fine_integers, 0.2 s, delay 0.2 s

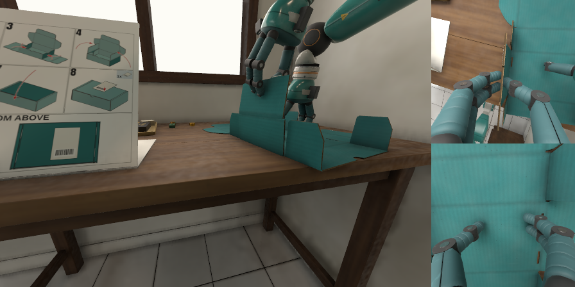R 524 -386 19, 13 0 -99, 11 -99 1, 69, tips 0 -42 145, 12 42 146, -12 47 145. L 466 -231 135, 26 17 -95, 13 -98 -14, 0, tips 0 6 144, 12 -10 144, -12 -9 147. Base. Head -18 16. Camera 177 -28 104, 91 -30 -27, -31 -95 0
52373,-38614,1942,31263,1712,2119,6927,0,-4184,14509,1152,4157,14646,-1151,4748,14509,46645,-23066,13480,-29502,-1666,-4047,0,0,639,14350,1152,-963,14435,-1151,-894,14666,0,0,0,-3162,2791

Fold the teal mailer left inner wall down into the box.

52166,-38794,521,31348,1689,2038,6780,0,-4292,14578,1151,4196,14647,-1151,4147,14625,47005,-24807,13760,-29472,-1742,-4157,0,0,-558,13744,1152,-647,14266,-1152,553,14001,-2,2,1,-3162,2791
